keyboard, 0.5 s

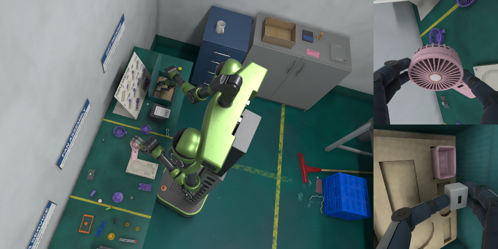R 63 1825 1193, -48 88 -2, -86 -47 19, 23, tips 0 11 134, 12 52 149, -12 51 148. L -90 1643 639, -55 67 50, 49 74 -46, 74, tips 0 47 145, 12 -44 147, -12 -45 147. Base. Camera 2666, 13 89 43, 99 -14 0

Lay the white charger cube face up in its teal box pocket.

R> f3 x4 L> x15
